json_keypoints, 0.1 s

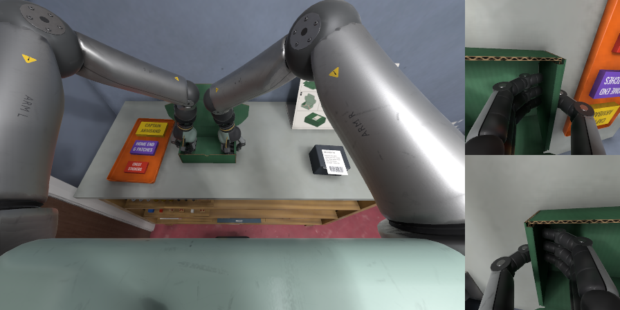R 549 -7 863, 1 -18 -98, 0 98 -18, 4, tips 0 -15 144, 23 7 143, 0 7 143, -23 7 142. L 559 219 859, 1 25 -97, 2 97 25, 4, tips 0 15 145, 23 -7 143, 0 -7 143, -23 -7 143. Base. Head 0 57. Camera 127 1 1466, 54 0 -84, 0 -100 0
{"right": {"points": [548.2, 15.0, 980.7, 549.3, -18.7, 864.9, 549.4, 5.1, 860.5], "thumb": [0.0, -14.6, 144.3], "index": [23.0, 7.3, 142.7], "middle": [0.0, 7.3, 142.7], "ring": [-23.0, 7.2, 142.4]}, "left": {"points": [558.0, 188.7, 975.4, 559.0, 230.5, 862.3, 558.5, 206.9, 856.2], "thumb": [0.0, 15.0, 144.7], "index": [23.0, -7.3, 142.9], "middle": [0.0, -7.2, 143.1], "ring": [-23.0, -7.0, 143.3]}, "base": [0.0, 0.0, 0.000], "head": [0.000, 0.994]}

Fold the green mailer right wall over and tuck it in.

{"right": {"points": [547.8, 15.4, 979.4, 549.2, -19.3, 863.9, 549.3, 5.5, 859.2], "thumb": [0.0, -15.3, 144.2], "index": [23.0, 8.3, 142.7], "middle": [0.0, 8.2, 142.7], "ring": [-23.0, 8.2, 142.4]}, "left": {"points": [557.6, 186.6, 975.3, 558.7, 228.8, 862.3, 558.2, 204.1, 855.9], "thumb": [0.0, 15.8, 144.5], "index": [23.0, -8.2, 142.8], "middle": [0.0, -8.1, 143.0], "ring": [-23.0, -8.0, 143.3]}, "base": [0.1, 0.1, 0.000]}
